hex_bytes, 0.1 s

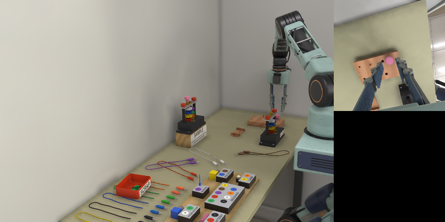R 517 601 1848, 0 100 1, 86 0 -51, 37. Base. Camera 1358, -1 31 95, 100 5 0

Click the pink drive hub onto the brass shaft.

8027FF835800800800BB1800800800
